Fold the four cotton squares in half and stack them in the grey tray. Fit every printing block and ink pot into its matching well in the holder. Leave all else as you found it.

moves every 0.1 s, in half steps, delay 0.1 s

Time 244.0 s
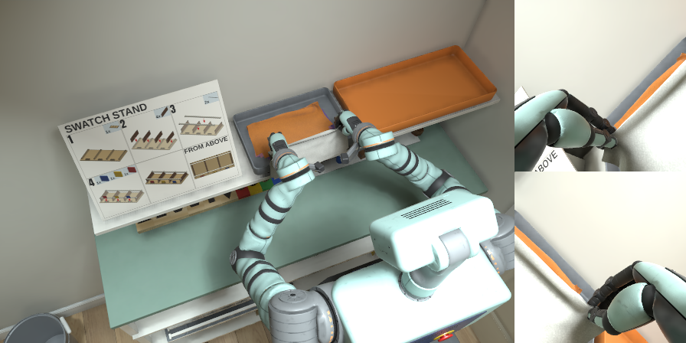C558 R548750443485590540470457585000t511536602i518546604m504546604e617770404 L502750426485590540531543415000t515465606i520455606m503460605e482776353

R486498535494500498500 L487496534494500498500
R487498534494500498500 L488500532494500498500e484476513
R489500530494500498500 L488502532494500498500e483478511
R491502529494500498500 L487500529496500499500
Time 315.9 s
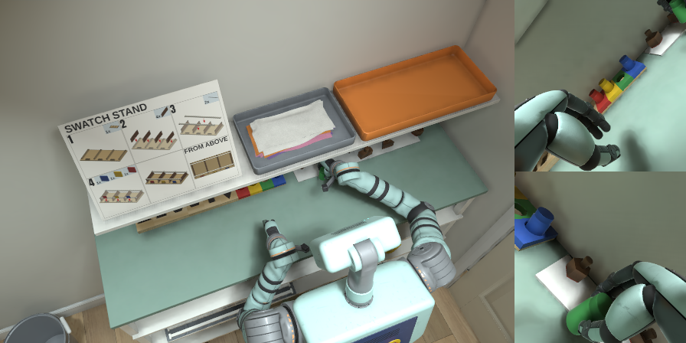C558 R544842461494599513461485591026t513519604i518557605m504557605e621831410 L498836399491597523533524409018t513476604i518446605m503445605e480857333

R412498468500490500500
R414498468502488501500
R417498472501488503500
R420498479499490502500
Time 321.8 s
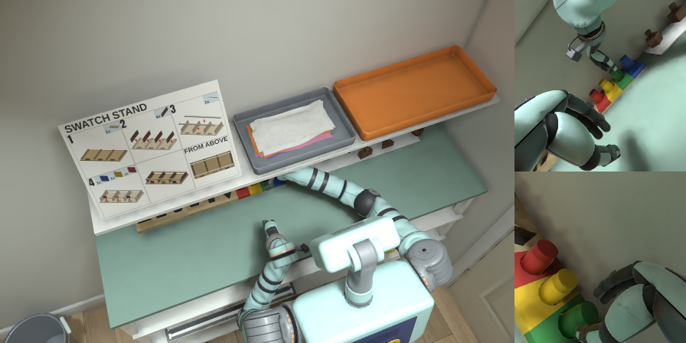C558 R492842464493599511442487581039t513513605i518565606m503565605e577817415 L497836399491597523533524409018t513476604i518446605m503445605e480857333

R541484499501510503500 L502496511e508500507
R564488508500514500500 L500498522498500499500e498494516
R577490513500516500500 L501498530
R584494516500518500500 L501498535498500499500
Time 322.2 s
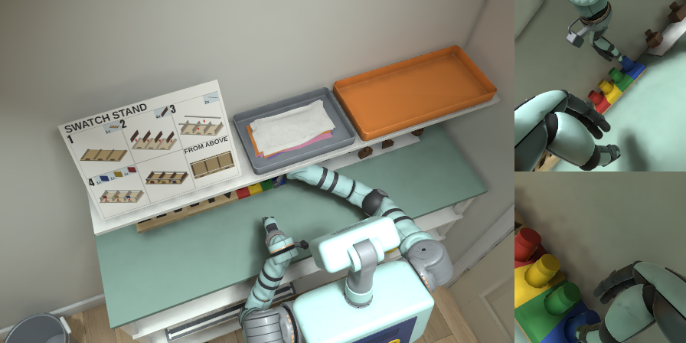C558 R503839465492599512449485585039t513513605i518565606m503565605e584819416 L497836402492597522533523409018t513476604i518446605m503445605e481857335

R587496519498520499500 L501498535
R587494519499520497500 L500496534498500499500
R588494517501520498500e556508500 L500496534
R588496517500522500500e556506500 L501498535
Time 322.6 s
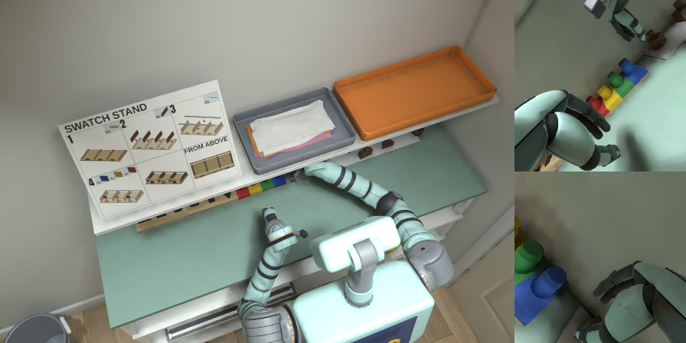C558 R522839469494599513462486591039t513513605i518565606m503565605e597824416 L497836411492598520534521408018t513476604i518446605m503445605e481854340

R588496517498520499500 L501498535498502499500e467478530
R587494519499520497500 L499498536e459472533
R586494521501520498500 L499496536e469474529
R585496518500520500500 L501496537499500497500e481478527
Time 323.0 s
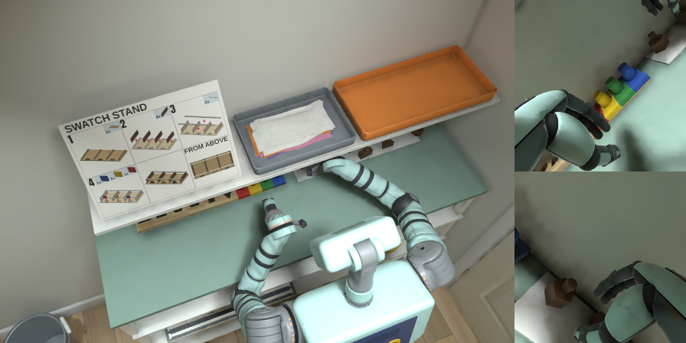C558 R541838474496599514477486596039t513513605i518565606m503565605e610825415 L497836419493598518533520408018t513476604i518446605m503445605e475850347

R586496521500522500500 L503498542499502497500
R585496525501522498500 L503498548498504499500
R582496526501522498500 L501498552498504499500
R582496526501522498500 L503498553498504499500
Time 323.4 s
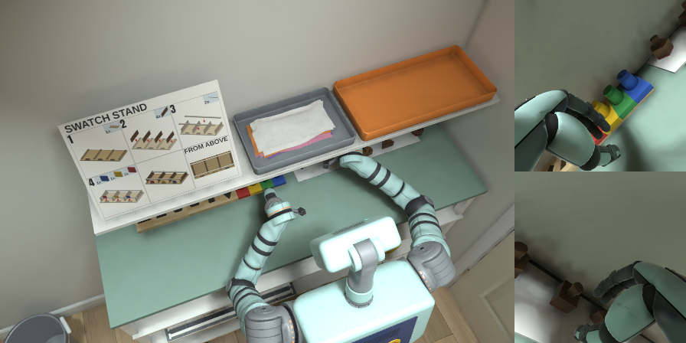C558 R560838479499599514493486599039t513513605i518565606m503565605e621826413 L498837430494598516532517407018t513476604i518446605m503445605e472844354

R584498526501520498500 L504498551
R582496526500520500500 L504498551501504498500
R582496526500522500500 L503498553499504497500
R582496526503522499500 L501498552498504499500e491462533
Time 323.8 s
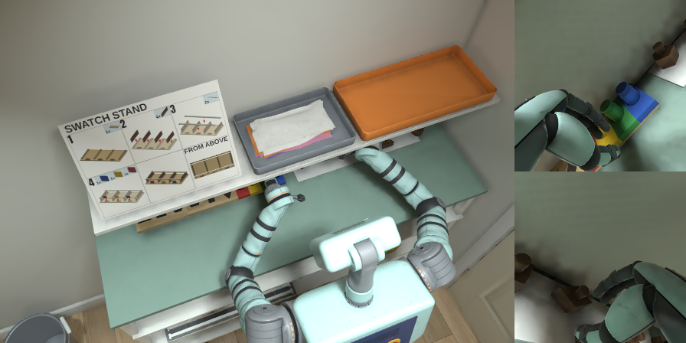C558 R579838486501599514509486599039t513513605i518565606m503565605e629825411 L499837442495599515530515406018t513476604i518446605m503445605e471838361

R582496526503522499500 L501500552500504500500
R582496526501520498500e527482496 L501500552501504498500
R582496526501520498500e527482498 L504498551499504497500
R579496524503520499500e520486499 L503498548498504499500
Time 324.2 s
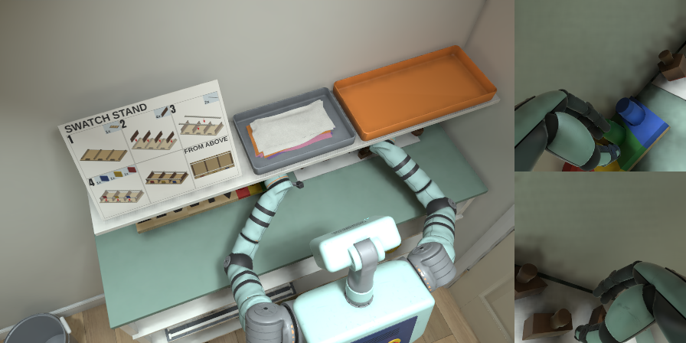C558 R598838492504599515524485596039t513513605i518565606m503565605e637822409 L499838454496599513527513405018t513476604i518446605m503445605e471830368

R557496518502516501500e511490500 L501498535
R533494509500510500500 L501496520
R514494501 L500496506501502498500
hold
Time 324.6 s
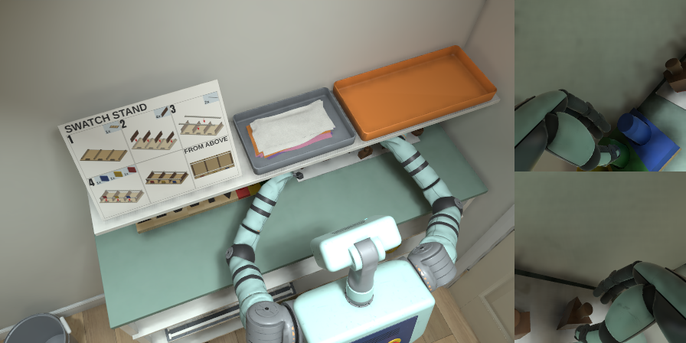C558 R609838496505599514534485593039t513513605i518565606m503565605e640820409 L500838462497599512526512404018t513476604i518446605m503445605e473824373

hold
L499498497
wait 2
R497496497
R495496496
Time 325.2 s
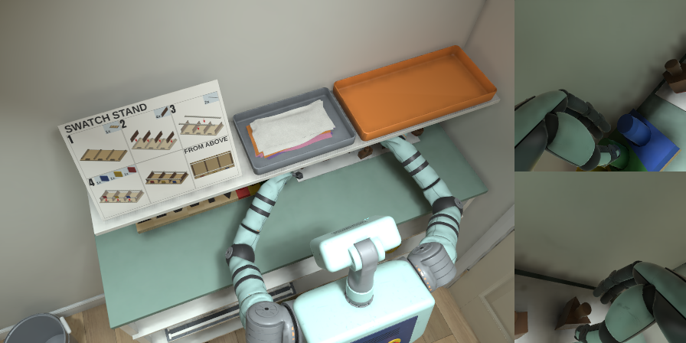C558 R610838496505599514534485593039t513513605i518565606m503565605e640819409 L500838462497599512525512404018t513476604i518446605m503445605e473824373

hold
hold
hold
B500496500
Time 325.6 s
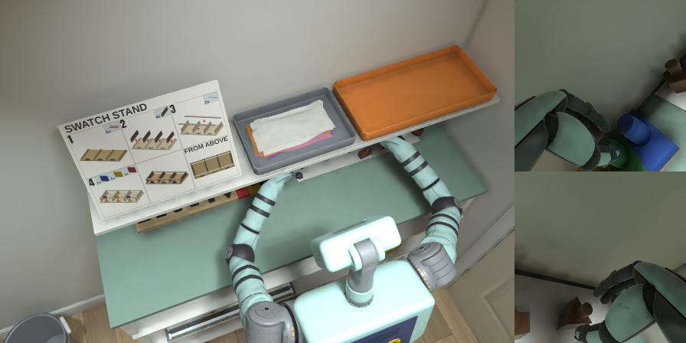C558 R609838496505599514534485593039t513513605i518565606m503565605e640820409 L500838462497599512525512404018t513476604i518446605m503445605e473824373

B500484500
B500470500
B500457501
B500449501
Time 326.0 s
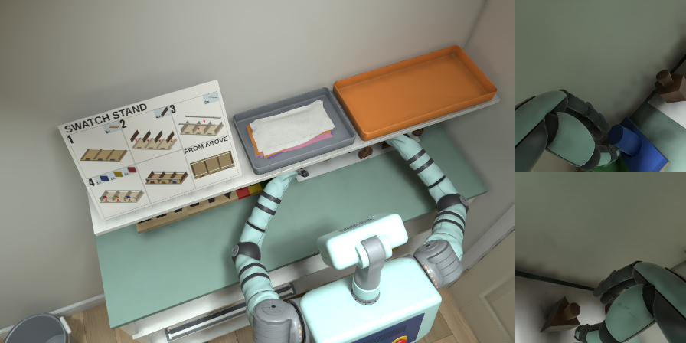C558 R617837499506599515534484593039t513513605i518565606m503565605e647820411 L507838464498599512525512404018t513476604i518446605m503445605e479824375

B500448500
B500454500
B501464501
B501478500
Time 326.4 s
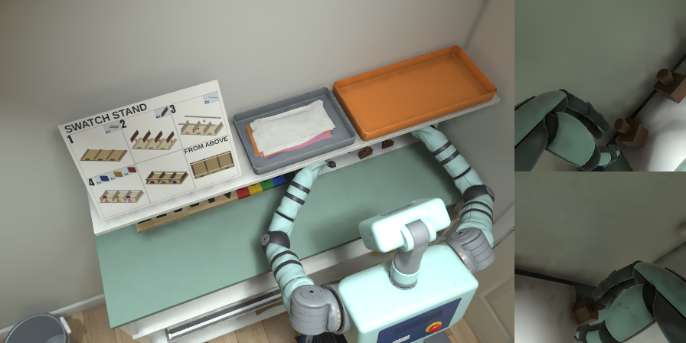C558 R639839507505599514534485593039t513513605i518565606m503565605e667820419 L530838472497599512525512404018t513476604i518446605m503445605e500824382

hold
hold
R496492494
hold
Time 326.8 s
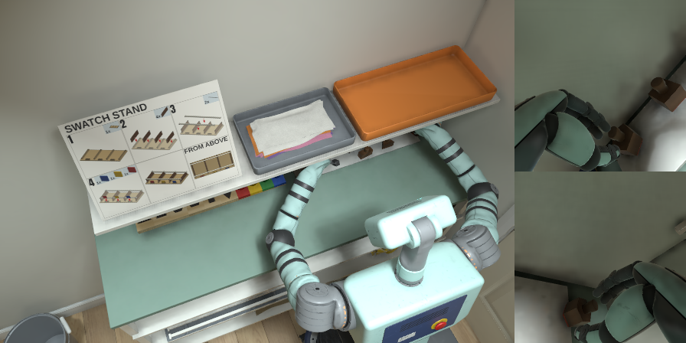C558 R640838508505599515534484593039t513513605i518565606m503565605e672820421 L531838473498599512526512404018t513476604i518446605m503445605e505824384

hold
hold
hold
hold
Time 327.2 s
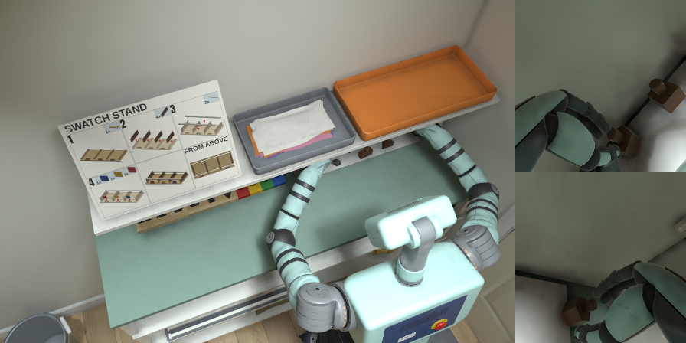C558 R641838508505599514534485593039t513513605i518565606m503565605e672820421 L532838474497599512525512404018t513476604i518446605m503445605e505824385

hold
hold
R504498501499502502500t500505500i500495500m500496500 L500498500t500505500i500494500m500495500
R507498505499502504500m500495500 L497498501
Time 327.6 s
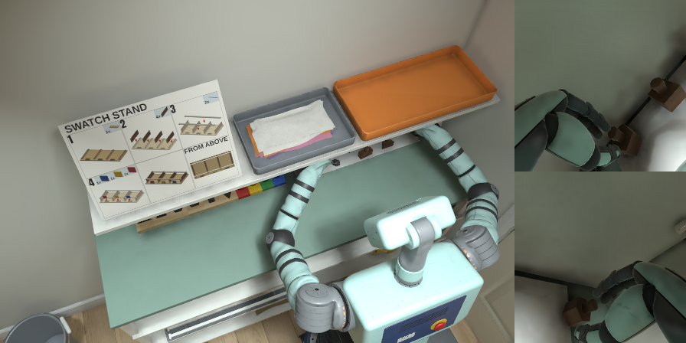C558 R641838508505599514534485593039t513513605i518565606m503565605e672820421 L532838474497599512525512404018t513476604i518446605m503445605e505824385

R510500508496504509500t500502500i500498500m500498500 L496500505
R514502514495508513500t500506499i500496499m500499500 L494502510
R517504517493508512500t500501500i500499500m500499500 L494502510t500501500
R519504518493508512500t500505499i500496499m500498500 L492504510
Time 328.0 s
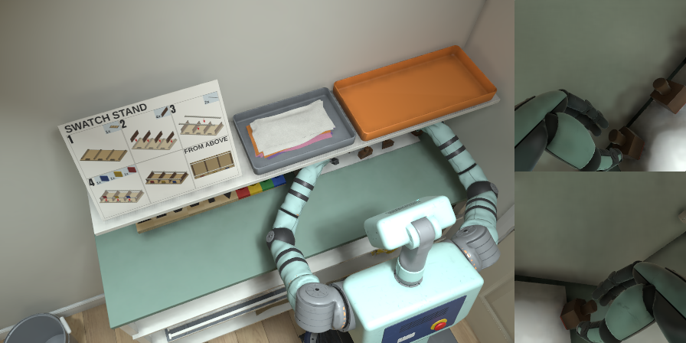C558 R644839511498599511539491592030t513519604i518560605m503562605e671819422 L531839476497599512525512404028t513481604i518440605m503440605e505823385

R519504518495508513500t500499500i500501500 L492504510
R519502516495508513500 L494502510
R519502516495508513500 L494502510
R518504515495508513500 L494502510
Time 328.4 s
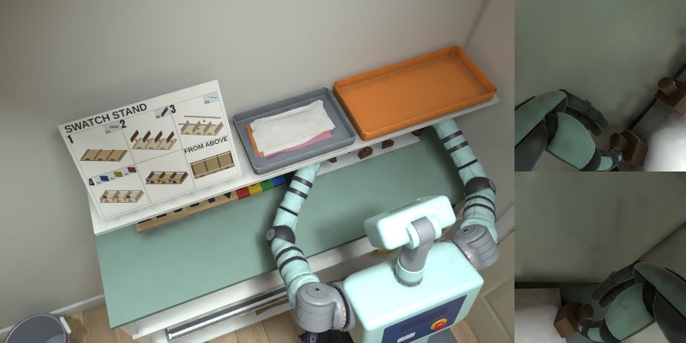C558 R648841516488599506545500589028t513519604i518560605m503560605e669817424 L529840479497599512525512404028t513481604i518440605m503440605e505821386

R511506511496508509500 L495504507
R505508504496506505500 L497508503
R500510500497506501500 L497512501
R495510496 L499512497
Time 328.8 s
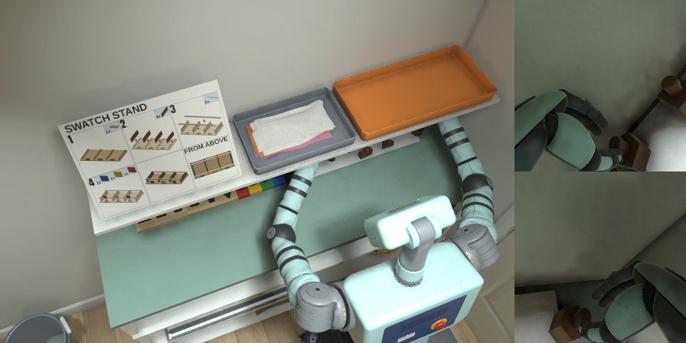C558 R650844518482598502549507587029t513519604i518560605m503560605e667815426 L529843481497599512525512404029t513481604i518440605m503440605e506820387

R493510495500502500500 L500512496
R495510496 L500512496
R498508495 L499510497
R498504495 L499504497
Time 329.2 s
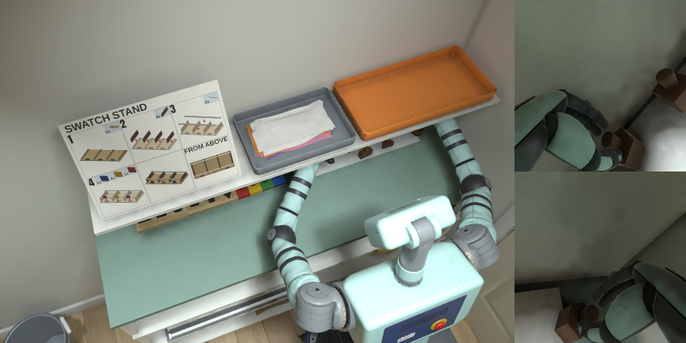C558 R649847518482598503551507586029t513519604i518560605m503560605e666816426 L529846481497599512525512404029t513481604i518440605m503440605e506822386

hold
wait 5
L497496497
hold
hold
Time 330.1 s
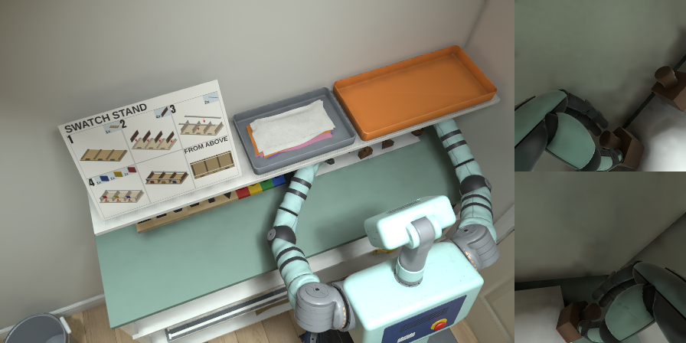C558 R649848518482598503551507586029t513519604i518560605m503560605e666817425 L528847481497599512525512404029t513481604i518440605m503440605e506822386

hold
R500498496t500504500i500496500m500495500 L501498496t500495500i500504500m500504500
R500500496501500503500 L501500496
Rt500504500i500496500m500495500 Li500504500m500504500
Rt500504500i500496500m500495500 Lt500496500i500504500m500505500
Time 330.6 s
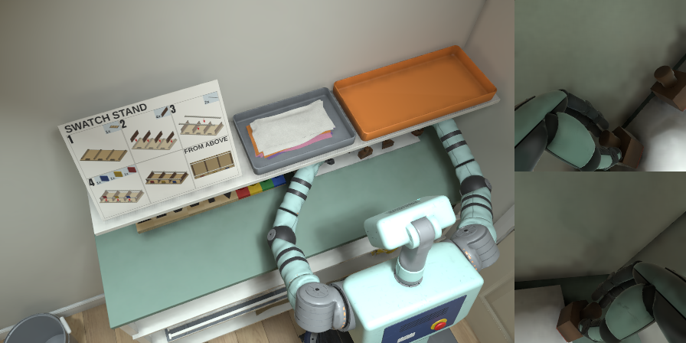C558 R649848518481598503551507586023t513521604i518557605m503557605e667817425 L529847481497599512525512404023t513478604i518443605m503443605e506822386

Ri500496500m500495500 Lt500496500i500504500
Rt499503500i500496500m500495500 Li500504500m500505500
Rt499503500i500496500m500495500 Lt500496500i500504500m500505500
Rt500499500i500495500m500495500 Lt500501500i501500500m500501500
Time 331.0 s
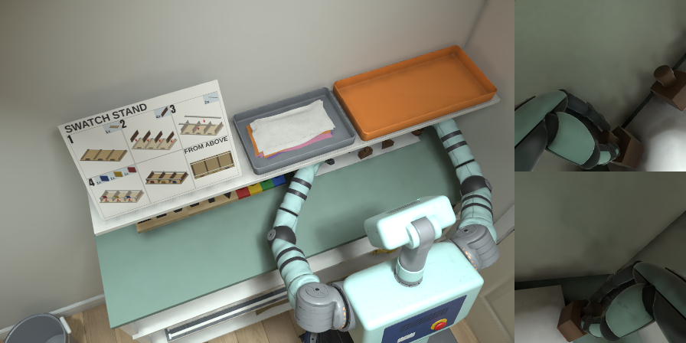C558 R649848518481598503551507586015t513524604i518553605m503551605e667817425 L529847481497599512525512404015t513474604i518447605m503447605e506822386

Rt500503499i500498499m500499499 Lt500494498i500503499m500501499
R499492497t501510497i500496498m500498498 L500494496t501488496i499507497m501502498
R498490495t501517495i499493497m500497498 L500490496t501483495i499510497m501504498
R497482492t502517495i499492497 L500484496t501485495m501505498
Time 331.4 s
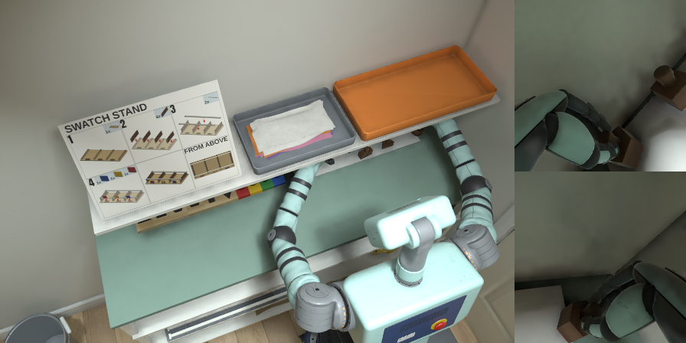C558 R649848518481598503551507586013t513524604i518551605m503549605e667817425 L529847481497599512525512404013t513473604i518448605m503448605e506822386

R494478487501500498500t501515495i499491497m501495498 L501480492
R491480479505496493500t501512496i500492497 L504480484502504501500
R486482471508492486500t501509497i500493498m500496498 L507484477502508501500
R484484464509490482500 L508488473500508500500
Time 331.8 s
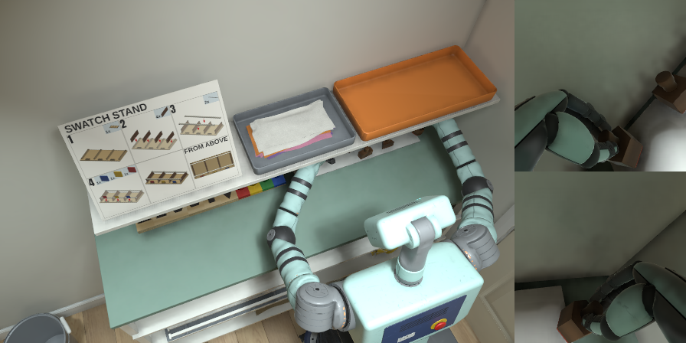C558 R648845516483599504550505587011t513527604i518552605m504550605e668818424 L529844479497599512524513404011t513472604i518448605m504448605e505822386

R483486461509488482500t501511497i499492498 L510488474500508500500
R482486463509488482500t501513496i499491497m501495498 L511488472500508500500
R480488462511488483500t501515495i499490496 L509490471501508498500
R475488460508486486500 L511492472501510498500
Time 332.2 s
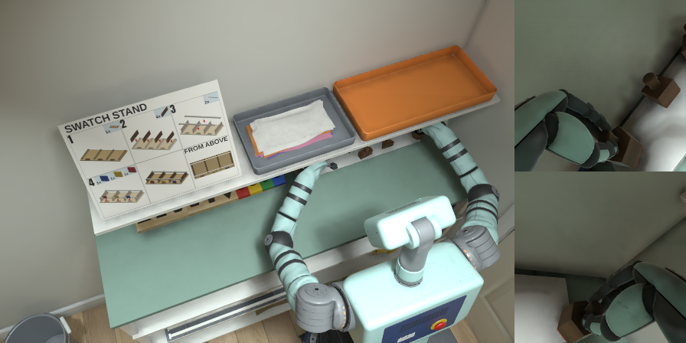C558 R645842508497599511542491590011t513526604i518551605m503549605e673821419 L532842474498599513518513403011t513472604i518448605m504448605e503826383

R469490458506482490500 L514492471500512500500e487506490
R464492456502478494500 L516492470500512500500
R458494453501476498500e513502488 L518494471500514500500
R454496454500476500500 L520496471500514500500
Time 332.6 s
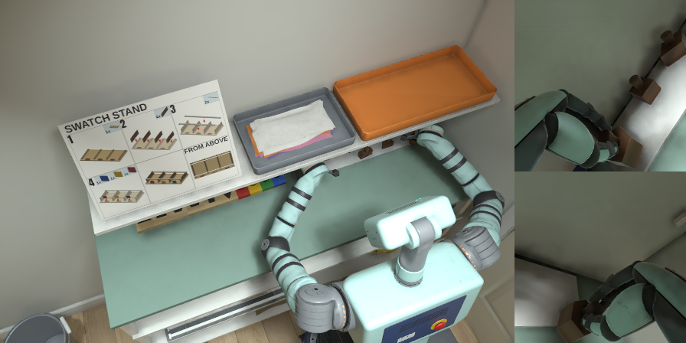C558 R639841500503599517528483594011t513527604i518551605m504549605e677824415 L535841468499599514510514401011t513472604i518448605m504448605e501828380

R453496456497476501500 L518496471500514500500
R447496460497478501500 L514496475498514499500
R439496463500478500500 L511496483498514499500
R433496467500480500500 L509498488500512500500
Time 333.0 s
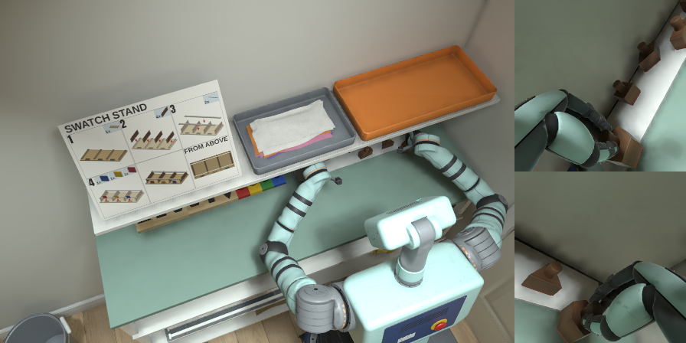C558 R628841490500599517511483598011t513527604i518551605m504550605e679825413 L539840462500599514499514401011t513472604i518448605m504448605e499830378

R430496470497480501500 L510498491500510500500
R432496471499480502500 L510496491501510498500
R432496471500480500500 L510496491501512498500
R430496470500482500500 L508496490500512500500
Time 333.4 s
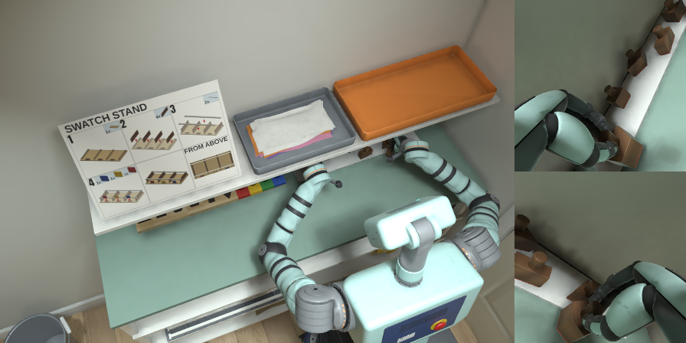C558 R613841484497599517496483598011t513527604i518551605m504550605e674827415 L542840460502599514490514401011t513472604i518448605m504448605e498831377

R434494472499482502500 L506496491500510500500
R450496478499486502500 L505496493500508500500
R469496486500492500500 L504496495t502487496m500506498
R486496492500496500500 L501496496500502500500
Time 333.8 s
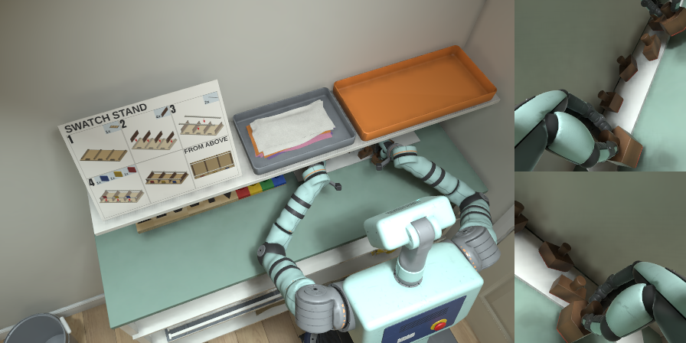C558 R599841478495599516483483597011t513527604i518551605m504550605e667829417 L543840459503599513482514403011t513472604i518448605m504448605e498831376

hold
hold
hold
hold
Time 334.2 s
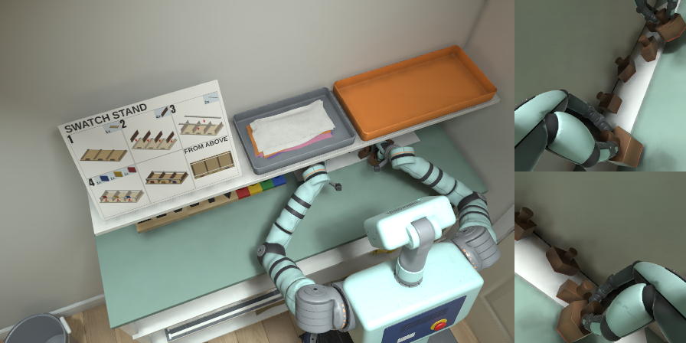C558 R597841478495599516481484597011t513527604i518551605m504550605e666829417 L544840459503599513482514403011t514472604i518448605m504449605e497831376

hold
R501496498
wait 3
B500504500
B500512500
R495496496 B500521500
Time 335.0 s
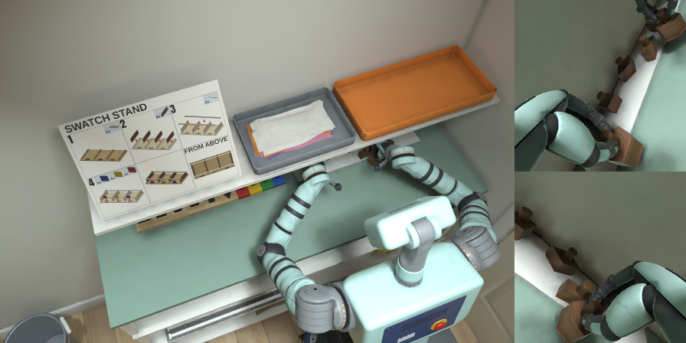C558 R597841478495599516482484597011t513527604i518551605m504550605e666829417 L543840459503599513482513403011t514472604i518448605m504449605e497831376

B500530500
B500538500
B500544500
B500551500
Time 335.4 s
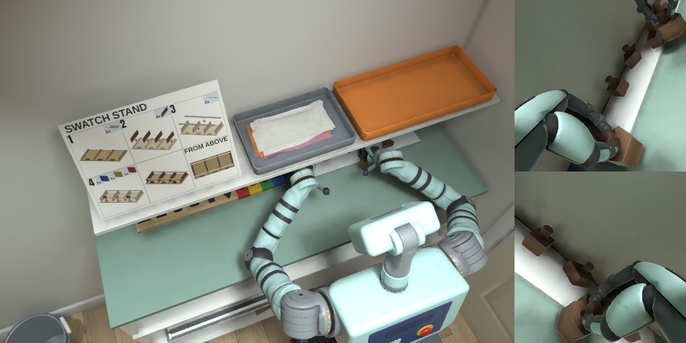C558 R585841473495599516481484597011t513527604i518551605m504550605e653829413 L531840455503599513482514403011t514472604i518448605m504449605e485831372

B500557500
B500561500
B500564500
B500566500
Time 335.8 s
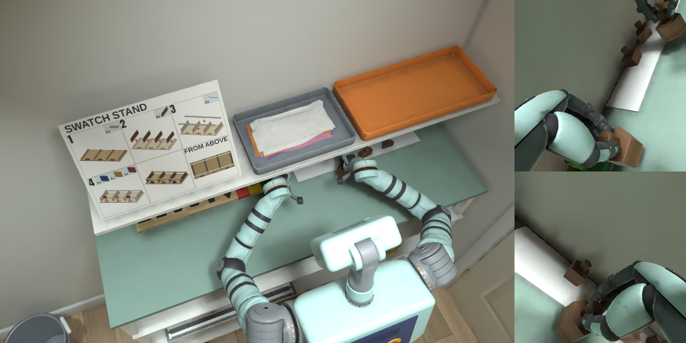C558 R562841465495599516482484597011t513527604i518551605m504550605e630829404 L508840446503599513482514403011t514472604i518448605m504449605e462831363

B500568500
B500568500
B500567500
B500565500
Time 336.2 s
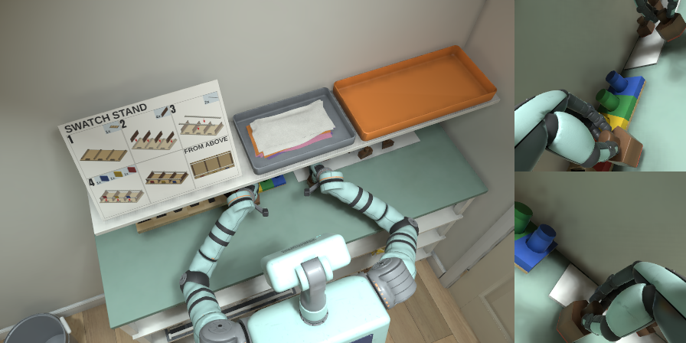C558 R534841455495599516482484597011t513527604i518551605m504550605e602829394 L480840436503599513482514403011t514472604i518448605m504449605e434831353

B500561500
B500557500
B500551500
B500545500
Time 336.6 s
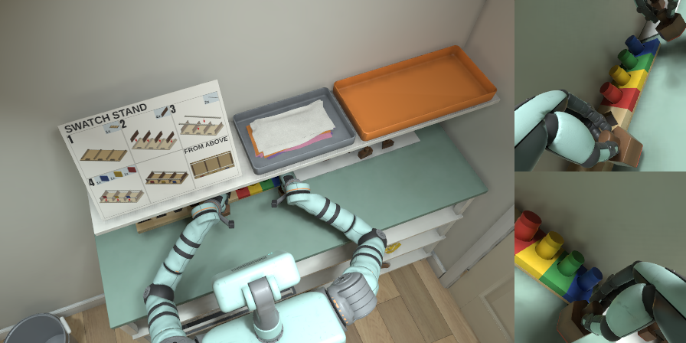C558 R507841445495599516482483597011t513527604i518551605m504550605e576829385 L453840426503599513482514403011t514472604i518448605m504449605e408831344

B500538500
B500530500
B500522500
Rt500514496m500494498 B500513499
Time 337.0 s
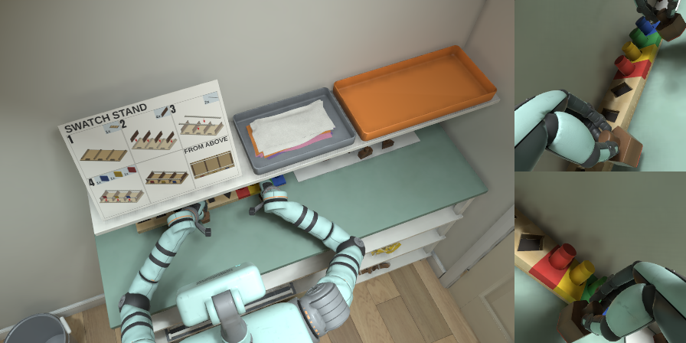C558 R491840439495599516482483597011t513527604i518551605m504550605e560829379 L437840420503599513482514403011t514472604i518448605m504449605e391831338

Lt500486495m500504498
hold
hold
hold
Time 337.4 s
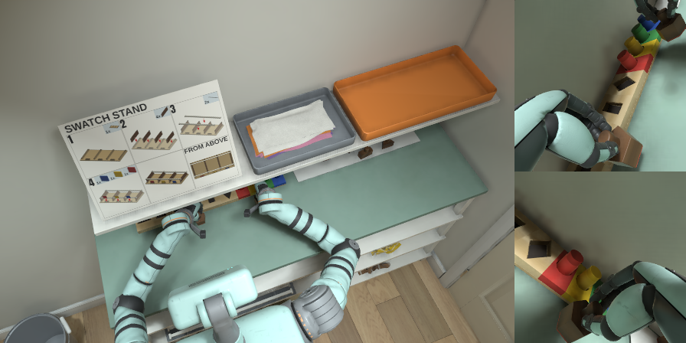C558 R489841438495599516482484597011t512526604i518551605m504549605e557829377 L434840419503599513481514403011t513472604i518448605m503449605e388831337

hold
hold
hold
hold
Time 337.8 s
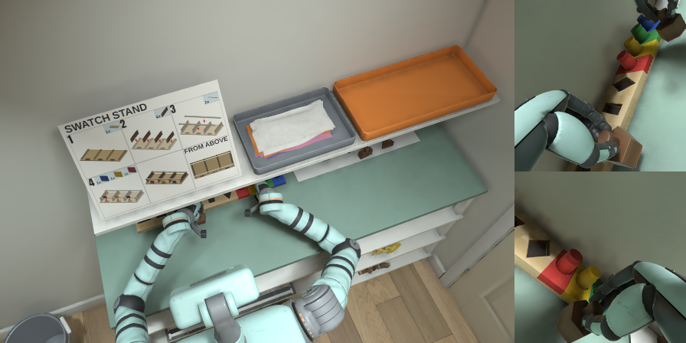C558 R489841438495599516482484597011t512526604i518551605m504549605e557829377 L435840419503599513481514403011t513472604i518448605m503448605e388831337

L496496505
L492496516498500499500
L483496532496500499500
L478496545497500497500
